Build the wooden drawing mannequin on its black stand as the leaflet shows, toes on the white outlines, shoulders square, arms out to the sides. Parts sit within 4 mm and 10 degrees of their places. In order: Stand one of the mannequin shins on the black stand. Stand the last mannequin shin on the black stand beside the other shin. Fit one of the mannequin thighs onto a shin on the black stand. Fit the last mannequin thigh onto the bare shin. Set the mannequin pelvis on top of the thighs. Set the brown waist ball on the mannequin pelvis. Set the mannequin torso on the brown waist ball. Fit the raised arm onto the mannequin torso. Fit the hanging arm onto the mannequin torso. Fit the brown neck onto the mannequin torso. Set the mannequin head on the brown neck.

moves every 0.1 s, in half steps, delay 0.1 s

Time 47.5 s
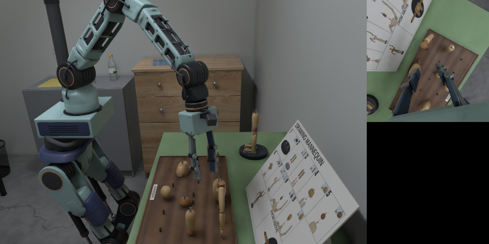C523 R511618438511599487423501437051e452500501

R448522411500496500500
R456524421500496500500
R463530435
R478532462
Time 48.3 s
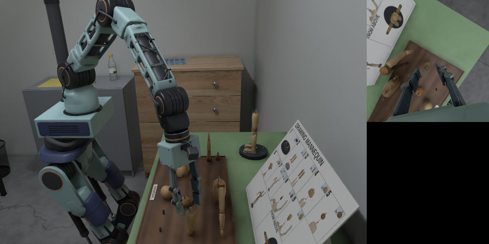C523 R499628416512598487425501434051e449508483

hold
hold
R501514497
R503530497
R504540494
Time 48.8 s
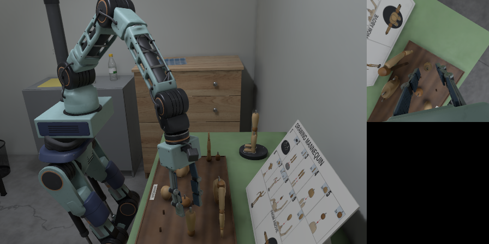C523 R499630416512598487424501434051e449509483

R504536494497500499500
R503528497
R504520498
R502512499
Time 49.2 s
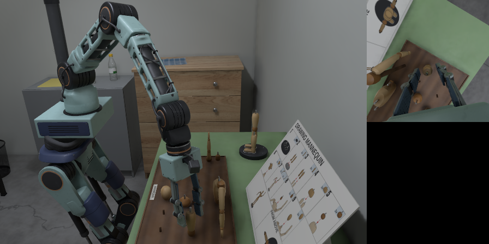C523 R499637415512598486424500434051e451513481

hold
hold
R500498500500498500460
R500500500500498500460
R500500500500500500460e506502504
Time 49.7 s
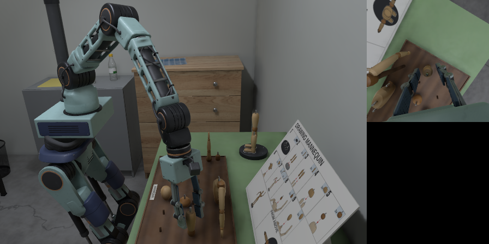C523 R499638415512598486425500434051e451514480

R500500500500500500460
R502500499500500500467
hold
hold
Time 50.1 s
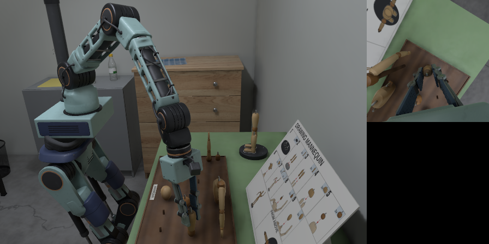C523 R500638415512598486425500434026e452514481

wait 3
R499500498
hold
hold
R499476498
R500450500500498500500
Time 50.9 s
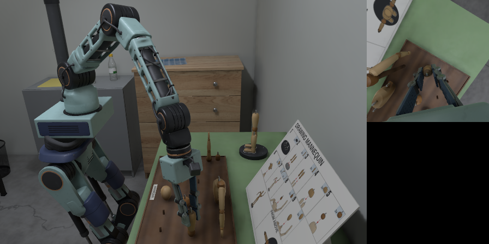C523 R500638415512598487425501434025e452514480

R502426506500488500500
R509416518498474501500
R526418541500466500500
R539434564501466502500
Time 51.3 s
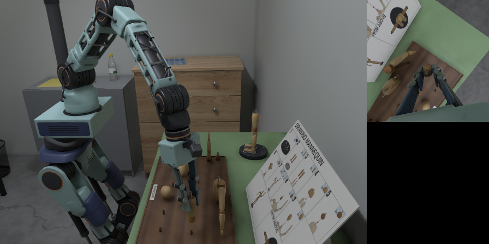C523 R500624416514598487432500427025e447506484

R551458581501466502500
R554478590500464500500
R558490593502464499500
R558494593502464499500
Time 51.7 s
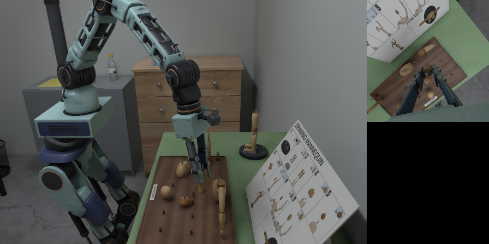C523 R510613433516598491453500412025e446499492

R559496595502464499500
R557496596500464500500
R556494594500464500500
R559494595502464499500
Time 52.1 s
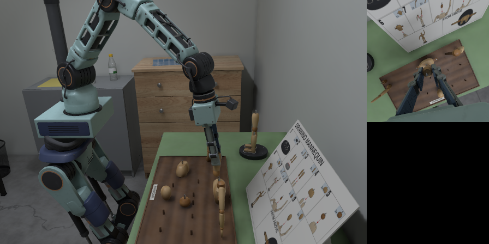C523 R522612453518598496478500402025e448497498

R560494594502464499500
R558496593500464500500
R558496593500464500500
R555494592502466499500
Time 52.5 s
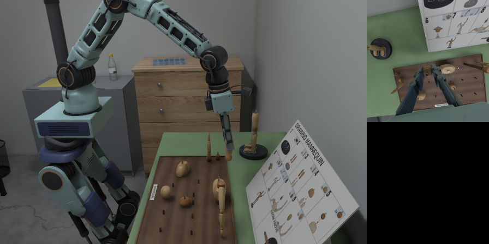C523 R535611474518598501506500400025e452499504

R558494593502466499500
R559494595501464497500
R559494595499464498500
R555494592500464500500
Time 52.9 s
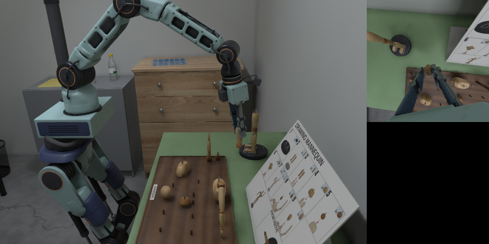C523 R547610495517598506532500405025e458502509

R558494593502464499500
R558496593502466499500
R552496584499468498500
R546496574499472498500
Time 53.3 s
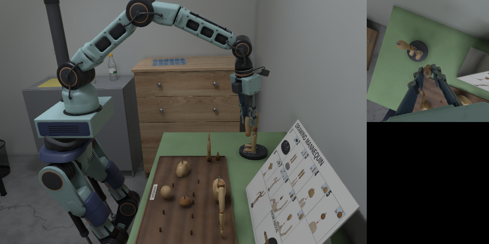C523 R559609515515598511556501417025e466510514

R536496556502478499500
R523498534502486499500
R511498517
hold
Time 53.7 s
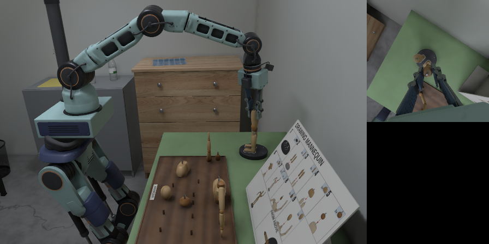C523 R566608528513598513569501428025e472518519

hold
R499500498500500500500
hold
R500500500
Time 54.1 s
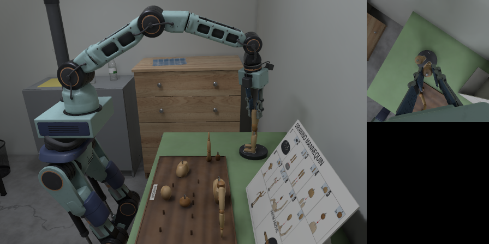C523 R567608528513598513569501428025e472518519

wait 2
R500514500
R500526500
R500528500
R500518500
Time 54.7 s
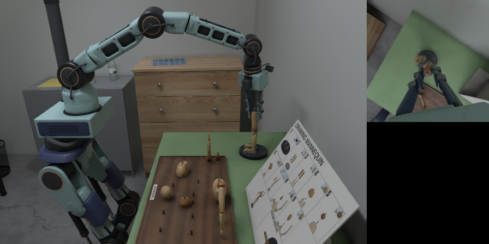C523 R567611528513598513569501428025e473519519

R500510500
hold
R500500500
hold
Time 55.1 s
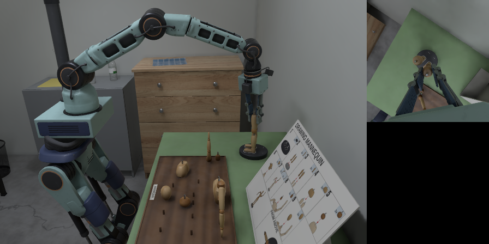C523 R567613528513598513569500428025e473520519

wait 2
R500506500
R500510500
R500514500
R500510500
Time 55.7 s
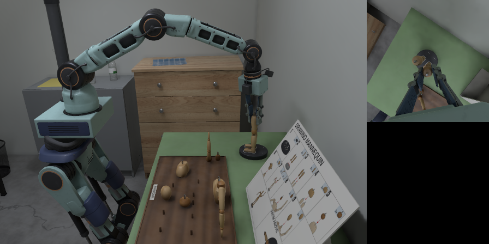C523 R567615528513598513569501428025e473520519

R500506500
hold
hold
hold
R500500500500500500519
